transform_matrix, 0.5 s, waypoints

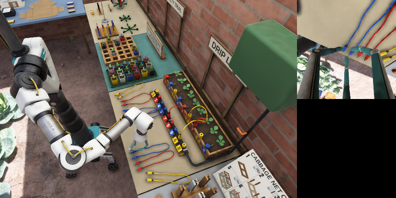R 462 -366 64, -23 -2 -97, 10 -100 0, 34, tips 0 -23 199, 20 12 199, -20 12 199. Base. Camera 469 -840 1156, 10 61 -79, 98 -18 -1
matrix: 0.969 0.098 -0.228 0.462 0.095 -0.995 -0.021 -0.366 -0.229 -0.001 -0.973 0.064; gripper: 0.034; thumb: 0.000 -0.023 0.199; index: 0.020 0.012 0.199; middle: -0.020 0.012 0.199
base: 0.000 0.000 0.000

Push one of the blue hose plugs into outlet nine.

matrix: 0.966 0.096 -0.239 0.457 0.092 -0.995 -0.025 -0.367 -0.240 0.003 -0.971 0.046; gripper: 0.033
